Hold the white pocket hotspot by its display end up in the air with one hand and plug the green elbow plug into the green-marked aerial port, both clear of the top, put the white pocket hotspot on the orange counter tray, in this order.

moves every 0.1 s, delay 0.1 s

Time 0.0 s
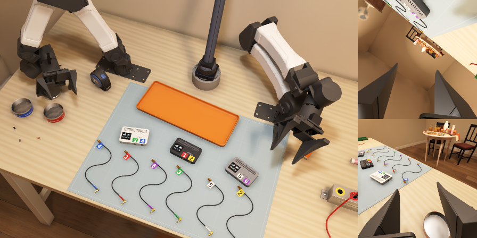C555 R412740436537525411414473457075 L576742383451521415582544464075

hold
R502499499500496503500 L498497498502499501500
R506498498499490509500 L494493494504498503500
R511495497497482518500 L488490490509497506500
R518491496495474528500 L482487485513495509500
R524491496493468534500 L481482480515492510500
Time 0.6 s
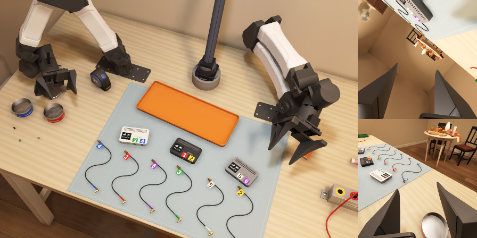C555 R413739436539526412418467453075 L573743384448523418580548463075

R528492497491465536500 L480481476516489511500
R529494498489463537500 L480482473517487511500
R529495499487462537500 L479485472518485510500
R527497499485461537500 L477486472519485510500
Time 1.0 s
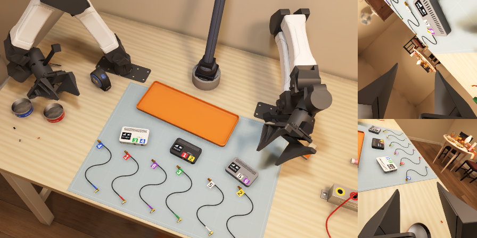C555 R418737433553535423448441438075 L563742382445535424575561473075

R526499499484461537500 L475487472519485509500
R523502499482460538500 L474490473520484507500
R520505497480460539500 L472495476522484505500
R517506497478460539500 L470498478523484504500
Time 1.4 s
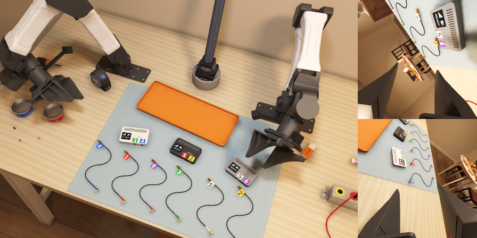C555 R425738430565544438493422437075 L554742378447548431572570493075

R515507496477460538500 L469501480524484502500
R514508495476460536500 L468504481525483500500
R513509493475459535500 L467506482525483498500
R512510492474458534500 L467509483525483496500
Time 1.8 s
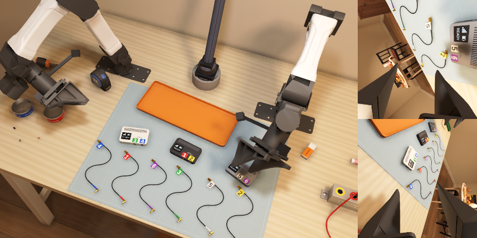C555 R432740428570554454536417458075 L543742373451561438570570514075

R511511492472458533500 L467511483524483494500
R511512493472457531500 L467513484523483492500
R512514494472457529500 L467514485522483490500
R511515495472457527500 L468515486520483488500
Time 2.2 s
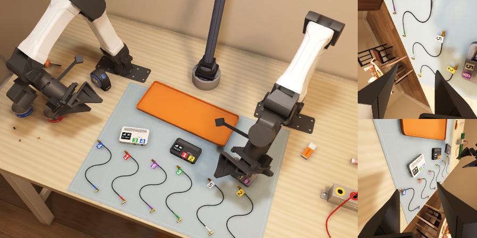C555 R439742427571563469565424494075 L531744367458575448569563535075

R511516494472457526500 L469516487518483486500
R510516494472456525500 L471517488516484484500
R510516493472456524500 L472519489514484482500
R508515491472455523500 L474520489512485480500
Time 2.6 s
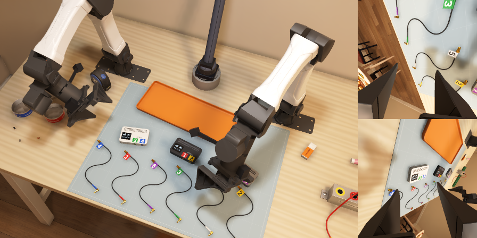C555 R445746426567571481572442537075 L518746362470585457569551552075

R508514490471455522500 L474521490509485478500
R507513489471455521500 L475521490506486476500
R507513489470454520500 L477521491503486475500
R506512488471456519500 L481520491501488476500
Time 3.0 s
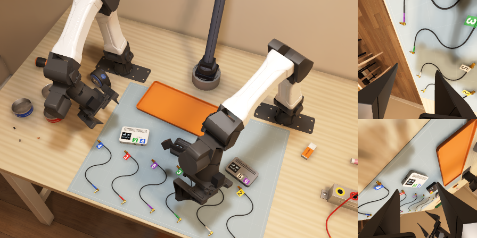C555 R450749424561579490557465574075 L506749357486591461569537562075

R505510487474460517500 L487519493499489478500
R504508487477466514500 L495517495499491481500
R502506487481474512500 L502514497499493484500
R500504489485481509500 L506511499
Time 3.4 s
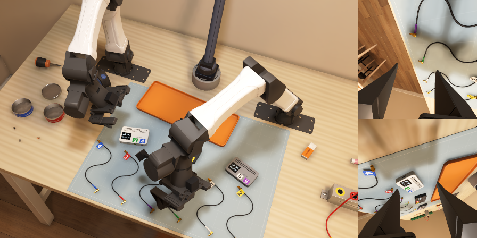C555 R454753423553584494528489595075 L495753353502591460569528567075

R499502491489487507500 L508509500500496490500
L507508500500497492500
R498500494493494504500
hold
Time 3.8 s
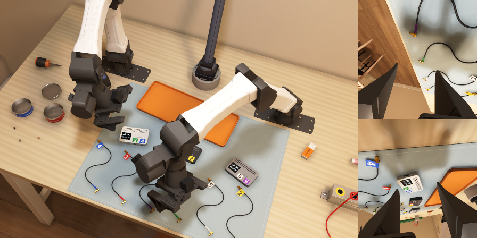C555 R454754421550586494515498599075 L495754353510591459568524569075

hold
hold
hold
R500499497 L501507500500499497460
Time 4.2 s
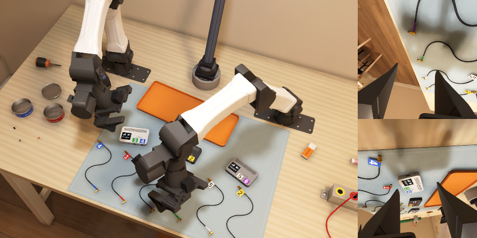C555 R454754421549587493513500599075 L496754353511591460568522569075

R507502493493499500500 L503508495500500499460
R514506488490499498500 L505510491500501501460
R520509484487500497500 L509516487500502502500
R523510479486500496500 L511522486501503502500
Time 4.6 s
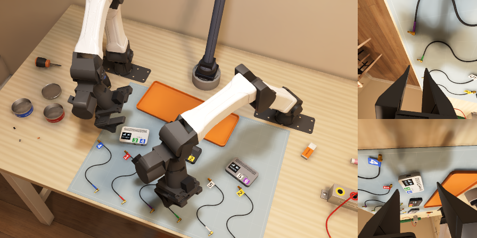C555 R455755420549587492512502599075 L496754352511591460568522570022

R522507478485501496500 L510517485
R518503478486501496500 L504506485
R513499481 L497498489
R509496485 L494495494498503506500
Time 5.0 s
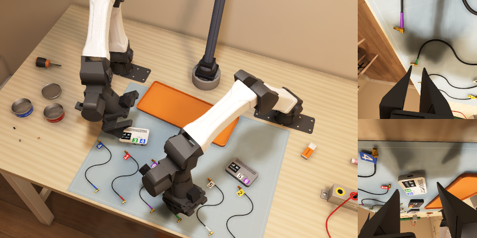C555 R460760418551585486511509599075 L502763349514591462569518570022

hold
hold
R506496496
R506496497496500498500
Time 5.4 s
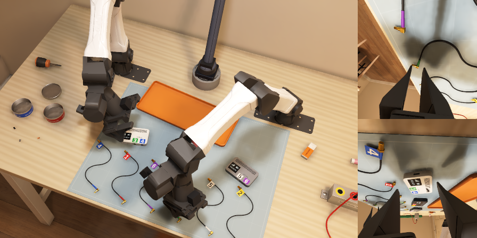C555 R461760414551584482513514598075 L502764348513591461570519569022

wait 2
R504501496499499499500 L494498498500501503500
R503506494502499500500 L493507498501501501500
R503511494504499500500 L493513497501501500500
R502515494506499500500 L493518497502501499500
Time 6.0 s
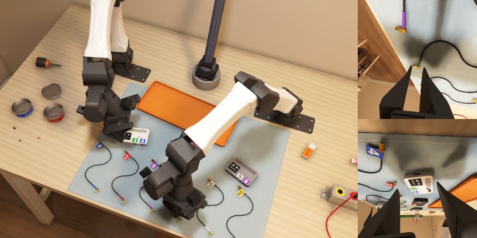C555 R461760414551584481513514598075 L501764348513591461570520569022

R501515494506499500500 L493523497502501498500
R500513495505500500500 L495524498503500498496
R500508495 L496521499503500498500
R500505495502500500489 L496517498502500499489
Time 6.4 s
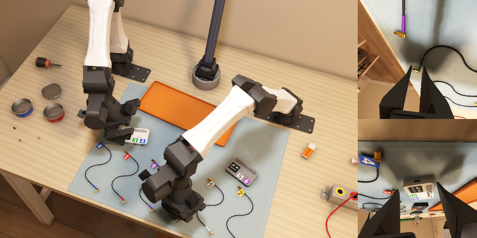C555 R461765414552585487512508599075 L500767348514592462570518569022

L496518498502500499500
R500500494 L497518499
hold
R500499495500500500460 L497518499502500499489
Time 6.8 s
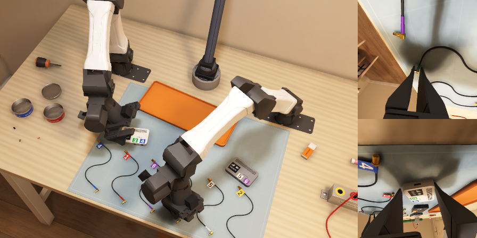C555 R461766414552585488512506599064 L500768348514592463570517569011

R500500495500500500460
R500500495500500500490
R500500495500500500490
R500500495500500500490
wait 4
R501494500499501499500 L498499502503506501500
R503486503498502497500 L498480506504514503500
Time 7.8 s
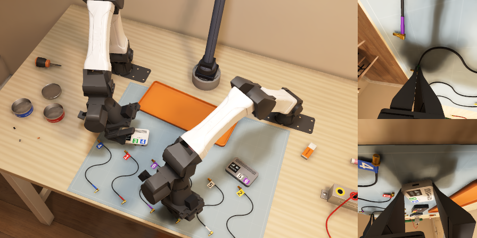C555 R461766414552585488512506599057 L500768348514592463570517569003

R505473500494502496500 L497459511505527505500
R508460496490502495500 L497439517507539507500
R513451493488502494500 L497423520506548509500
R516449492488501493500 L498415521504554510500
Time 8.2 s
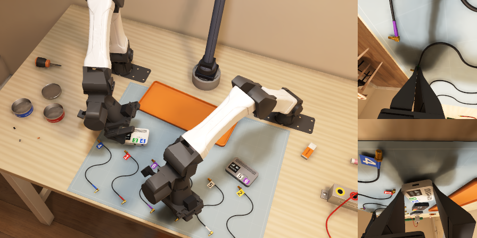C555 R461763413552584485513509599057 L500765349509593465580514559003

R518451491490501492500 L498417521502557510500
R520452489490501492500 L498425522500559510500
R522452488490500492500 L500433524498560509500
R523451487489500492500 L502438524495560508500
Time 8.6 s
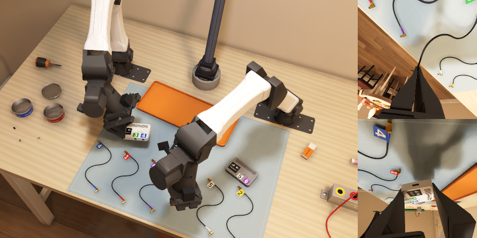C555 R463752411554580476515519597057 L499745352486594468596521519003

R523450484488500491500 L502439523491560509500
R523448481487500491500 L501437521487559511500
R524448479486500491500 L499436518483558514500
R525449478486499491500 L497437515479557515500
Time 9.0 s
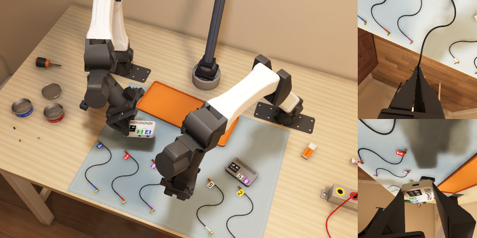C555 R468742407558575469516526595057 L498734357466591476591526469003

R526451478487499491500 L497443514477556516500
R527454476488499490500 L497449514476555516500
R527456475489499490500 L497453514474554517500
R528459474489499490500 L497458513472553517500
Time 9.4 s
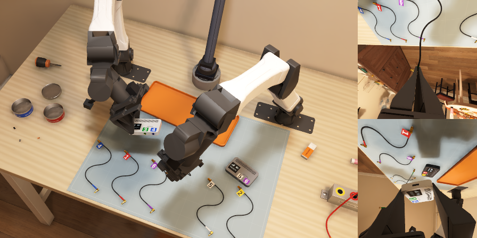C555 R473734403561571465517531593057 L498722361448584484563526427003

R529462474490498490500 L497463512470551518500
R529464473490498490500 L495464511468550519500
R529465473491498490500 L493465510466548521500
R528466473492498491500 L492465509464546523500
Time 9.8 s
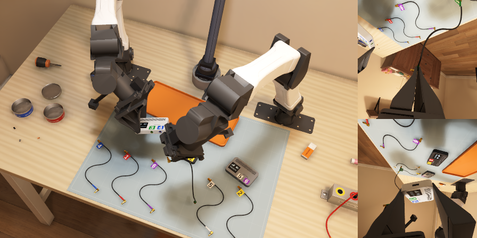C555 R479725399566565461519536591057 L498714366433574494523513403003

R525470476494499493500 L491467509465542523500
R522475480496500496500 L491470508468536521500
R518481484498501497500 L490475509474527517500
R514486487499501499500 L490480511480518513500
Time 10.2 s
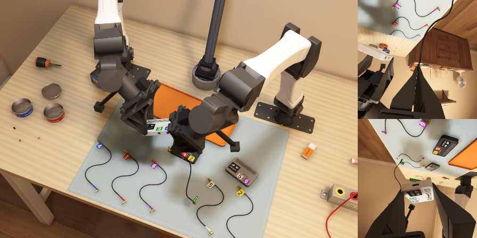C555 R484719394569560459520539590057 L498709369423563504486488402003

L491484511486511509500
R505492490 L493485510
hold
hold
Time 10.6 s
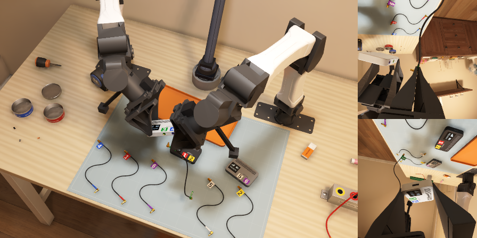C555 R487717392569560459520539590057 L497707371419559506474475407003

hold
hold
hold
hold
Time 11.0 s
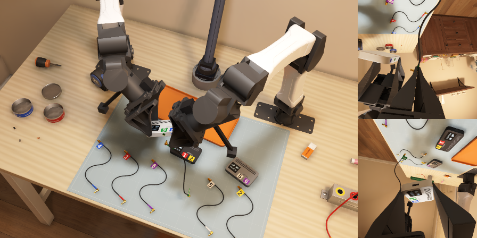C555 R487717392569560459521539590057 L496706372419558506474473407003

hold
hold
hold
hold
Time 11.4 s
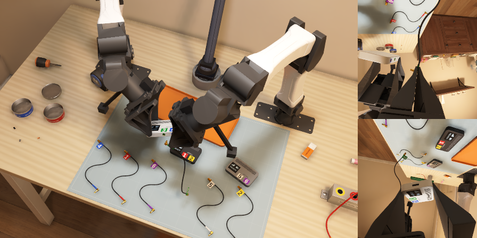C555 R487717392569560459521539590057 L496706372419558506474473407003

hold
hold
hold
hold
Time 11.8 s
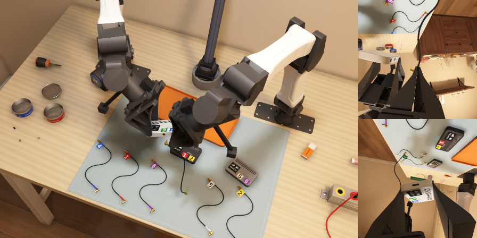C555 R487717392569560459521539590057 L496706372419558506474473407003

hold
hold
hold
hold
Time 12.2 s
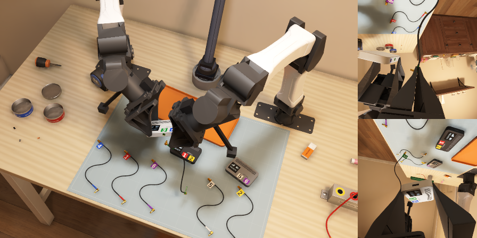C555 R487717392569560459521539590057 L496706372419558506474473407003

hold
hold
R502494497 L495495511500503506500
R501493498498500500500 L492499519504505508500
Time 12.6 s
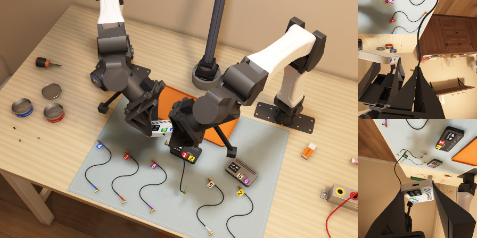C555 R487717392569560459521539590057 L496706372419558506474473407003

R501493499 L490505525507506510500
L488505528509507512500
L488501525507507513500
L489495520505506512500
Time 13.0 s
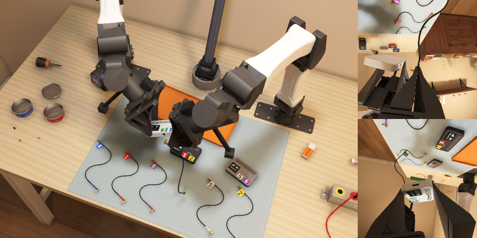C555 R487717392569560459521539590057 L495711376418556512472478407002

L491488515502505511500
L492484511
hold
hold
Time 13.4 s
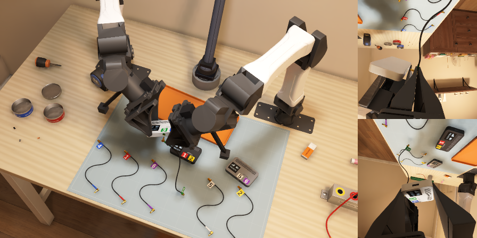C555 R487717392569560459521539590057 L493714379416551517470482406002

hold
hold
hold
hold
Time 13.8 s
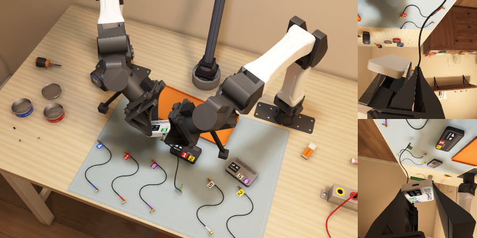C555 R487717392569560459521539590057 L493713379415549517470481407002

hold
hold
hold
hold
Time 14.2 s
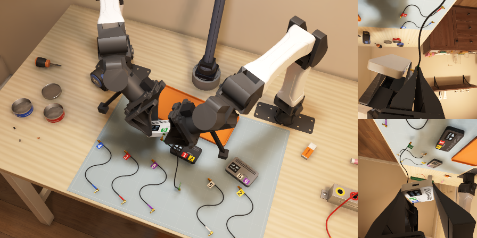C555 R487717392569560459521539590057 L493713379415549517470481407002

hold
hold
hold
hold
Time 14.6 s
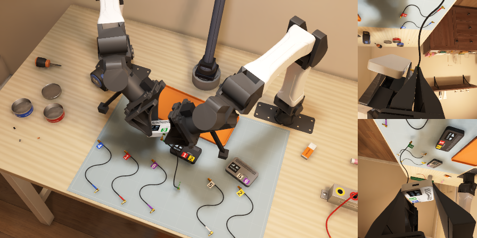C555 R487717392569560459521539590057 L493713379415549517470481407002

hold
L500491509501501504500
L501492510502500503500
L502492511503500503500
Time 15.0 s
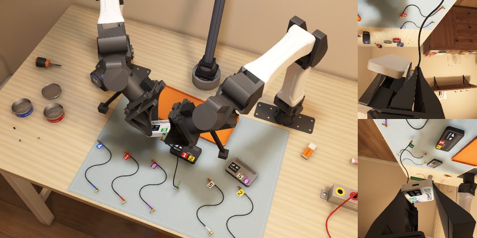C555 R487717392569560459521539590057 L493713379415549517470481407002

L501492510
L501491509502500503500
hold
hold
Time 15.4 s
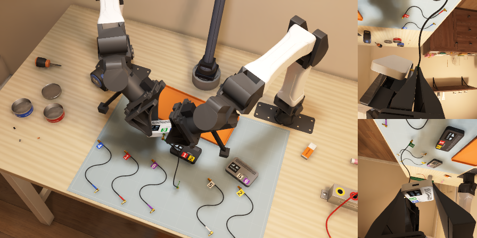C555 R487717392569560459521539590057 L494714380415550518471484406002

hold
L499489507
hold
hold
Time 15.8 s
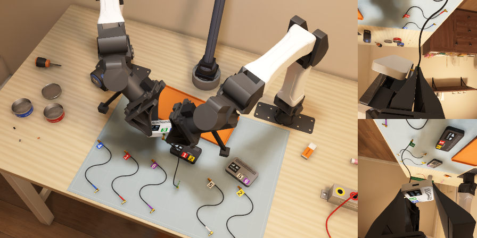C555 R487717392569560459521539590057 L494714380415550518471485405002

hold
hold
hold
hold
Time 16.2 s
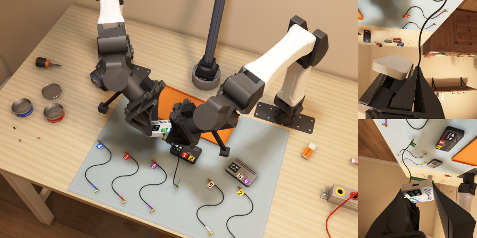C555 R487717392569560459521539590057 L494714380415550518472485405002

hold
hold
hold
hold
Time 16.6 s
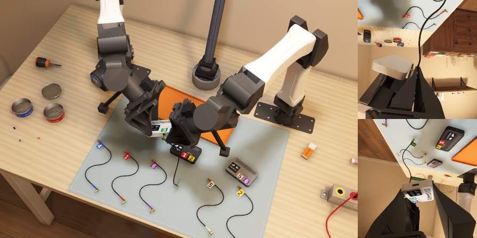C555 R487717392569560459521539590057 L494714380415550518472485405002

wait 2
L500489507
R500494499 L500489507500500503500
L500489508501500503500
hold
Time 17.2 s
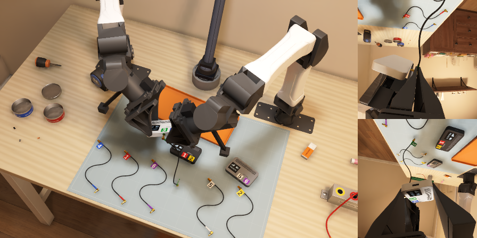C555 R487717392569560458521539590057 L494714380415550518472485405002

L501490509
R500492497497500500500 L501492512501501503500
R495483487491502501500 L503498523506504501500
R490471475484505502500 L505504538511507498500
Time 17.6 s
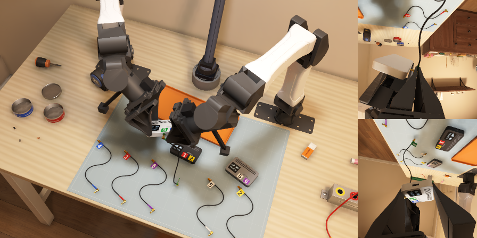C555 R487717392569560458521539590057 L494714381415549517472486405002

R484457463477508503500 L508510554519510495500
R478442452469510503500 L511515569526513491500
R474431445464512504500 L515518581531515489500
R471422439460513504500 L518520590536517487500
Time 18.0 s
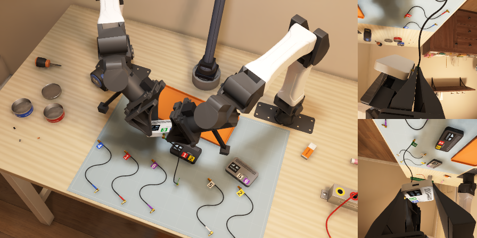C555 R486717391568560458521539590057 L494715382415549519472487405003

R471420439459513504500 L519519590536517487500
R474423441460512503500 L517516582533516488500
R485444457471507501500 L512509551521510493500
R497469476484502499500 L505502518508505497500
R505486495494499498500 L502492494498500501500
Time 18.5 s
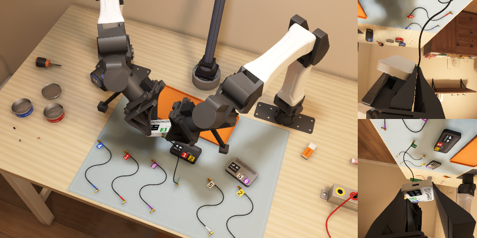C555 R485717392567561458522538590057 L494716384416550520471490405003

R511499510503496497500 L500484476491496504500
R511502513504496497500 L500482474490495505500
R509501511 L500483477491496504500
R504496503500498498500 L499488487494498503500
R501491497497499499500 L499492496498500502500
R501490495496500499500 L499493498
L500493498498500501500
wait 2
R501491497 L499493498498500502510
R500493498497500499500 L500491498498501502506
R500493497497500500500 L504485500498502503500
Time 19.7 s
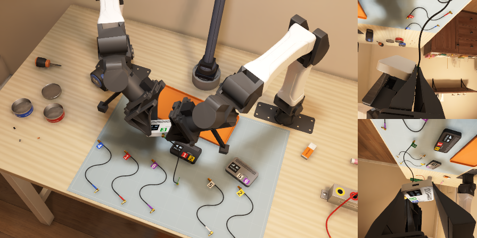C555 R487718393568561460521537591057 L494715382415550518472487405011

R500493498 L511477500497502504512
R500492498 L524470499
R500489500498501500500 L537466497498500502516
R500479508500503501500 L549473498501494498500
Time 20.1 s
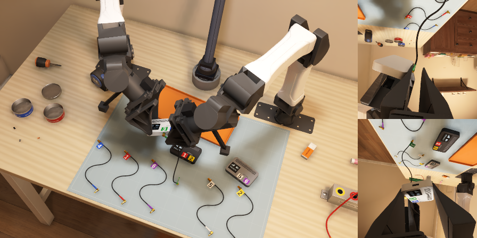C555 R487718393568561460521536591057 L495715381415549518472486405020

R502466520504506502500 L557484499504488492500
R508455540510510503500 L560495500507483488500
R516449561515513504500 L563503498508479485500
R522462580520516506500 L565505494508476483500
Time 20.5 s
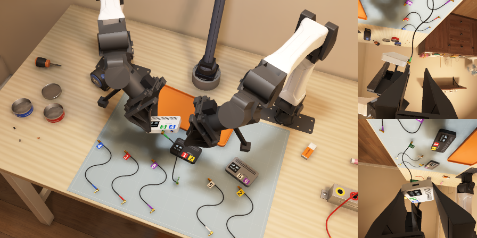C555 R487715395566564461523533592057 L508709377415551511480487403030

R522484592524519507500 L566504491508474483500
R518512589523522508500 L567504492508474483500
R512535579521525508500 L567503493508474483500
R504557565517526508500 L567503493508474483500
